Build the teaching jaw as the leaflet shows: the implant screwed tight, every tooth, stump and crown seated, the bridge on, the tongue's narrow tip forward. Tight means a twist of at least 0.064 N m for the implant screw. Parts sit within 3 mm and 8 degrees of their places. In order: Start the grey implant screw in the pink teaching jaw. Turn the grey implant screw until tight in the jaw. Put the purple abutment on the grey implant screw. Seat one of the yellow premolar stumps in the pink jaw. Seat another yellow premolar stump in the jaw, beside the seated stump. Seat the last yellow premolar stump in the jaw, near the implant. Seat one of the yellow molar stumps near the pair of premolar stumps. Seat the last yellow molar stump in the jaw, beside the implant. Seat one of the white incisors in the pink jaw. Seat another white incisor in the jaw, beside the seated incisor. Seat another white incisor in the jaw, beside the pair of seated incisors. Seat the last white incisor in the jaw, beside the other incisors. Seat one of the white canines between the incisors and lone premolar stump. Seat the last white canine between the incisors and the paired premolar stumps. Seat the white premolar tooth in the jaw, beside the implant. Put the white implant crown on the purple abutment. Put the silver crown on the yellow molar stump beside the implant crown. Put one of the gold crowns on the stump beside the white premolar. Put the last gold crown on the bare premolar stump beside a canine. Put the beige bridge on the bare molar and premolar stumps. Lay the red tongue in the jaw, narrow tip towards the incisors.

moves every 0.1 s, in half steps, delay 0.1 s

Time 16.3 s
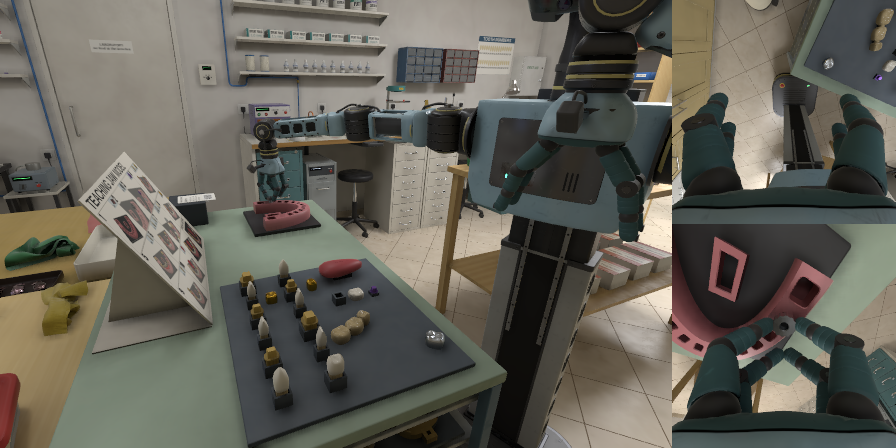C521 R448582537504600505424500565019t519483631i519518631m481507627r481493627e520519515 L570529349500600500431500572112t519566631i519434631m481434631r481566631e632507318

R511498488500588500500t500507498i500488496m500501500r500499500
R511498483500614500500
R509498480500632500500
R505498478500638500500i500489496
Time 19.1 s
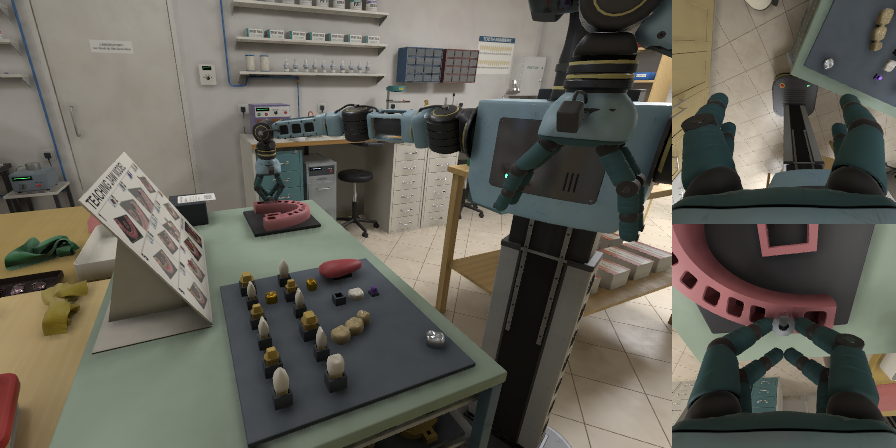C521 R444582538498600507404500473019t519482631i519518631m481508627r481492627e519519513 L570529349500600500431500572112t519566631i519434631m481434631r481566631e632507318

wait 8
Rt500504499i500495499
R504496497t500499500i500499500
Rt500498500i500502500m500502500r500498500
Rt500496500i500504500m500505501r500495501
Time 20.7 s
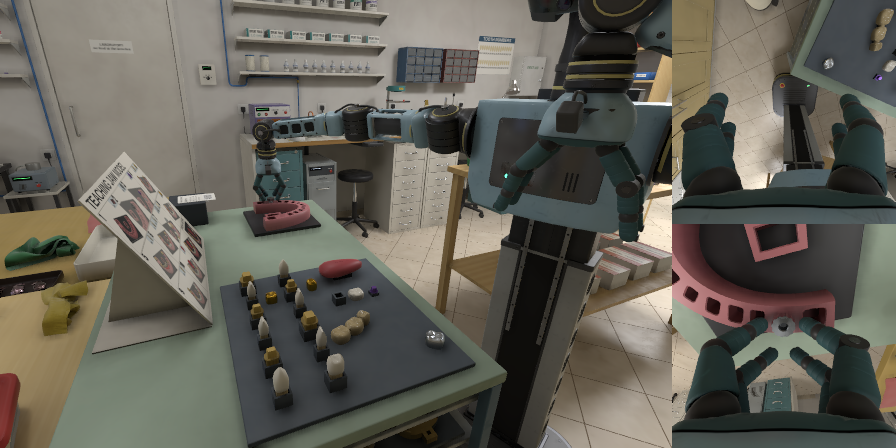C521 R445582538499600507402500480034t519475631i519525631m481518630r481481630e519519514 L570529349500600500431500572112t519566631i519434631m481434631r481566631e632507318

R502498501500488500500r500495501
R498498499500466500500m500503501
R493498496500434500500
R490498492500404500500
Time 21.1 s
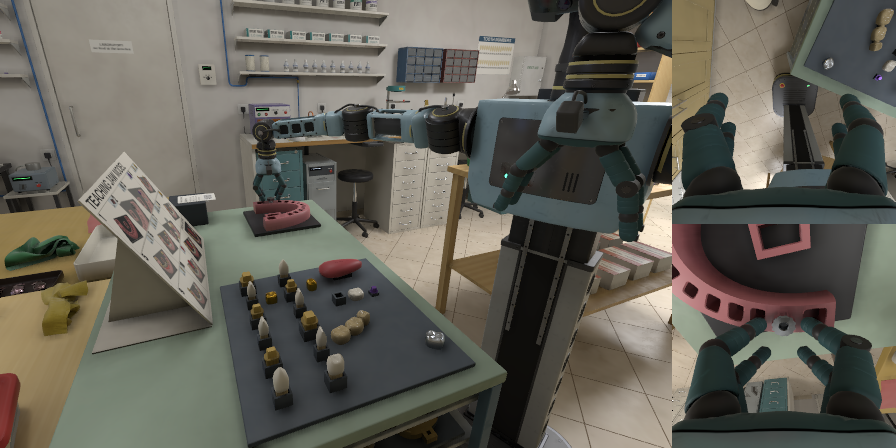C521 R444582538499600507403500474034t519475631i519525631m481524631r481476631e519519514 L570529349500600500431500572112t519566631i519434631m481434631r481566631e632507318

R488498489500382500500m500501500
R490498485500370500500
R492496482499364502500
R497496480499364502500
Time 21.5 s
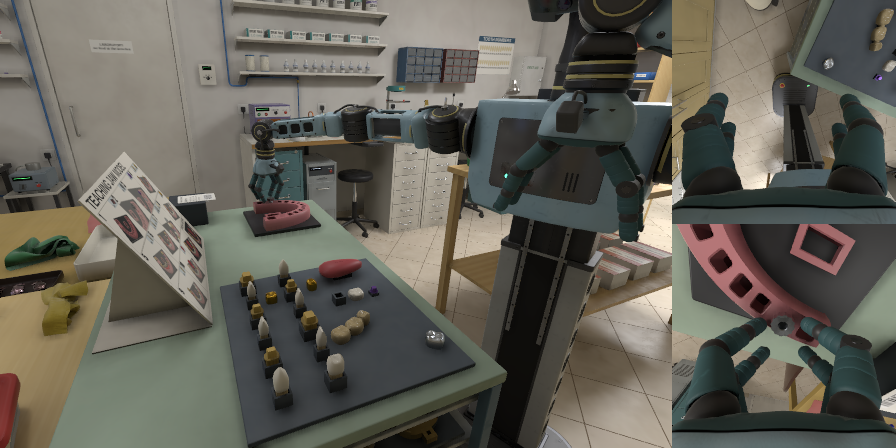C521 R442582536495600504445500417034t519475631i519525631m481525631r481475631e518520513 L570529349500600500431500572112t519566631i519434631m481434631r481566631e632507318

R500496479499364502500
R504496480500364500500
R507498479500362500500
R512498479500362500500
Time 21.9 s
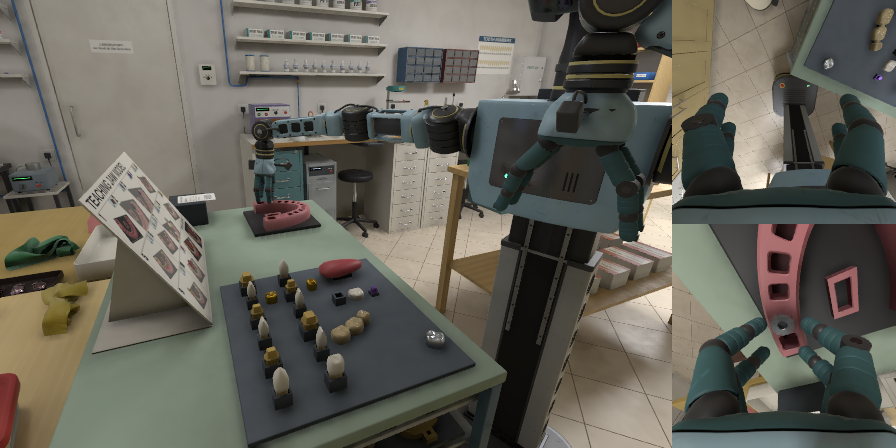C521 R441582532493600499521500402034t519475631i519525631m481525631r481475631e519519513 L570529349500600500431500572112t519566631i519434631m481434631r481566631e632507318

R515498481500362500500
R519496486500364500500
R522496489500364500500
R523496492500364500500
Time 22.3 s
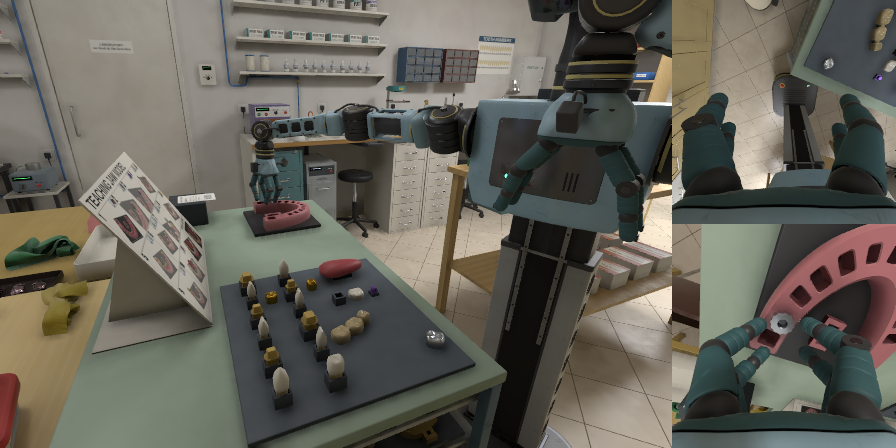C521 R443582529497600494585500448034t519475631i519525631m481525631r481475631e519519514 L570529349500600500431500572112t519566631i519434631m481434631r481566631e632507318

R524498497500362500500
R525498500498362499500
R525498505498362499500
R523498508498364499500
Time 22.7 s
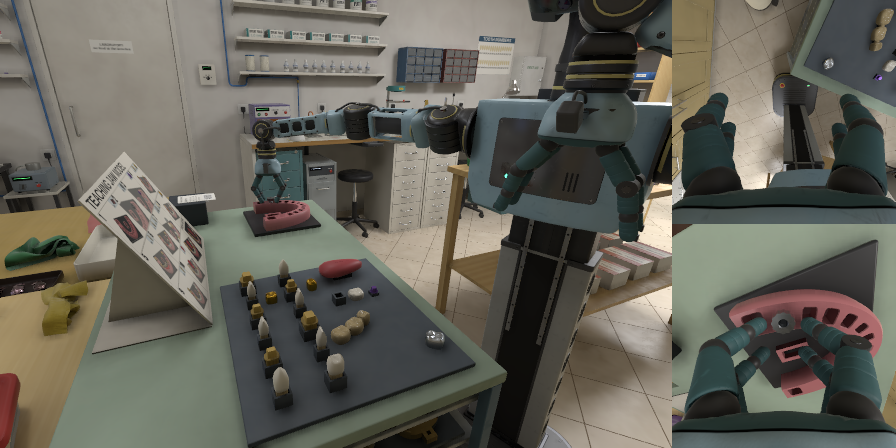C521 R447582529502600494597500525034t519475631i519525631m481525631r481475631e520518515 L570529349500600500431500572112t519566631i519434631m481434631r481566631e632507318

R521498512500364500500
R516498516499364502500
R513498518499362502500
R509498521500362500500
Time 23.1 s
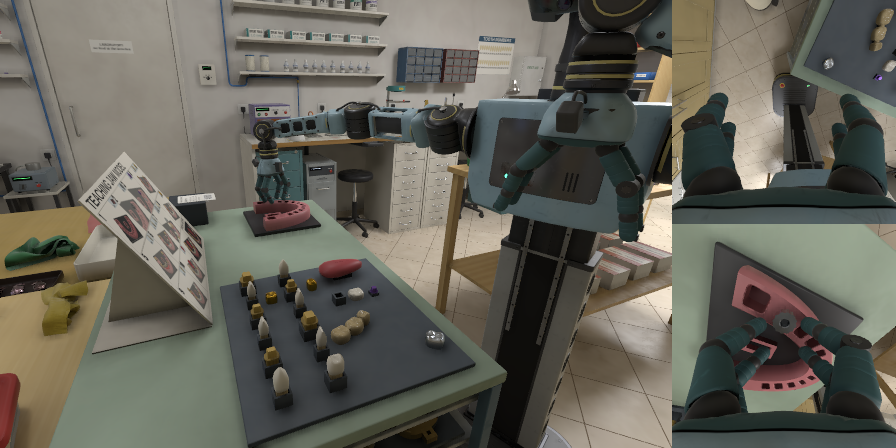C521 R449582531506600496558500582034t519475631i519525631m481525631r481475631e521518515 L570529349500600500431500572112t519566631i519434631m481434631r481566631e632507318

R506498522500364500500
R503498520500366500500
R499498518500378500500
R497498514500396500500
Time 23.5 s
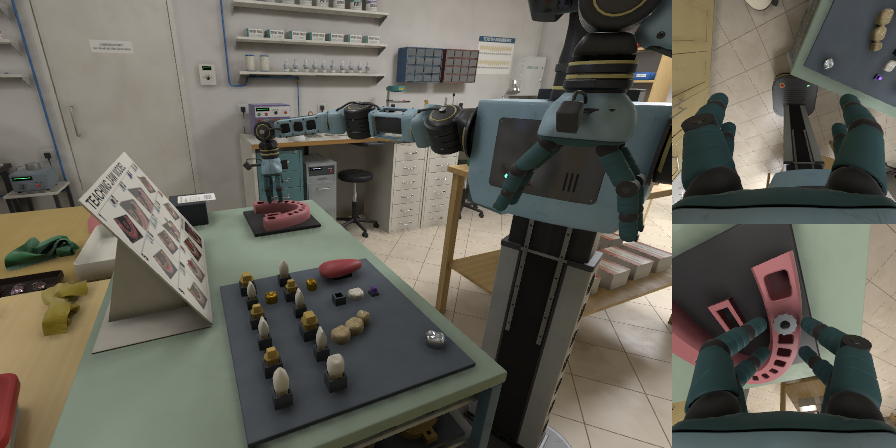C521 R450582534507600501482500598034t519475631i519525631m481525631r481475631e521518515 L570529349500600500431500572112t519566631i519434631m481434631r481566631e632507318

R498498508500426500500
hold
R502498501500484500500
hold
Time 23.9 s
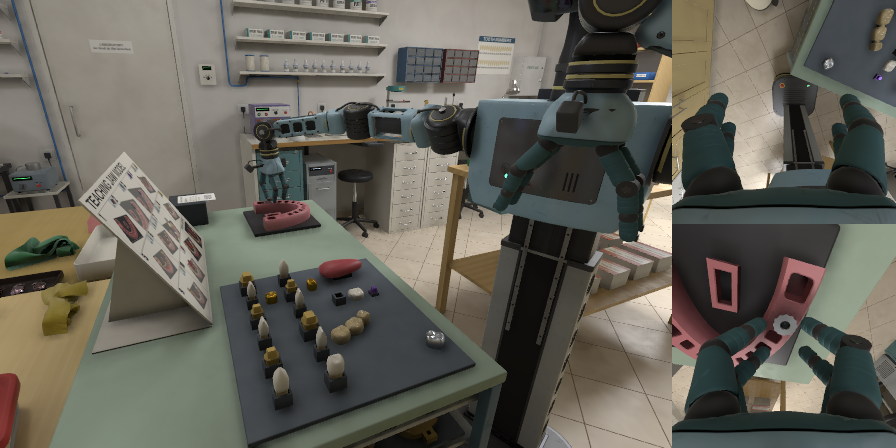C521 R449582536506600504437500578034t519475631i519525631m481525631r481475631e520518515 L570529349500600500431500572112t519566631i519434631m481434631r481566631e632507318

hold
hold
Rt500507500i500494500m500494500r500506500
R503498502t500513500i500488500m500488500r500512500
Rt500513500i500488500m500488500r500512500
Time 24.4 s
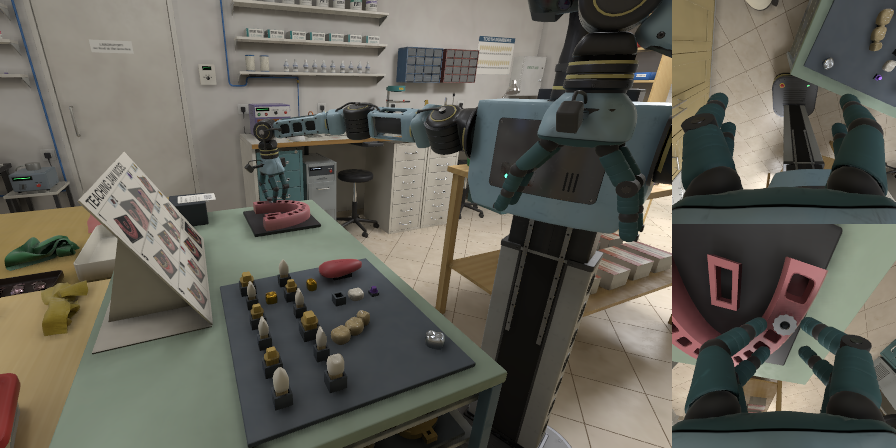C521 R449582536506600504436500577028t519478631i519522631m481522631r481478631e520518515 L570529349500600500431500572112t519566631i519434631m481434631r481566631e632507318

Rt500502499i500497499m500497499r500502499
Rt500504497i500493497m500496498r500503498
Rt500505496i500490495m500495497r500504497
hold
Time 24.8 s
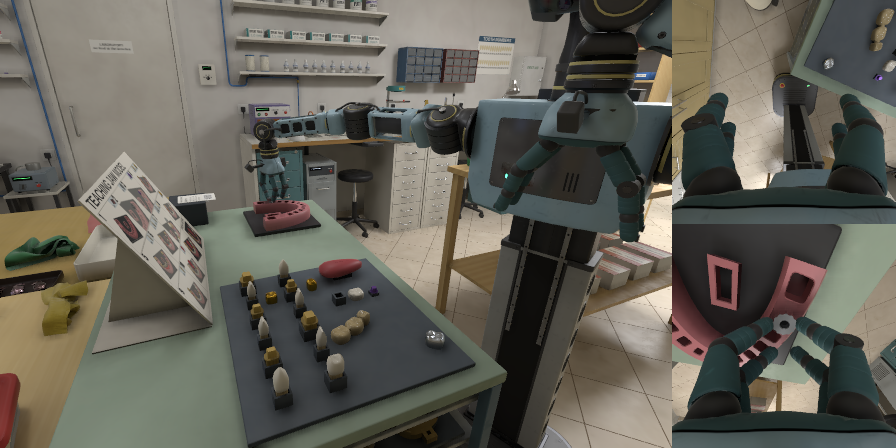C521 R449582537506600504436500577020t519482631i519519631m481514630r481486630e520518515 L570529349500600500431500572112t519566631i519434631m481434631r481566631e632507318

Rt500508498i500489497m500495498r500506498
Ri500490497
hold
hold
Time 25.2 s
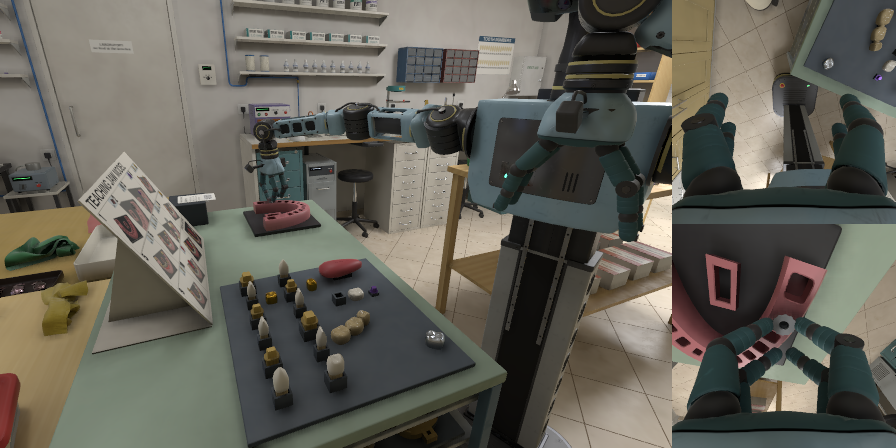C521 R449582537506600504436500577019t519483631i519518631m481508628r481492628e520518515 L570529349500600500431500572112t519566631i519434631m481434631r481566631e632507318

hold
R506496497500524500500
R508496493502550501500
R510498487502586501500
R509498484502610501500
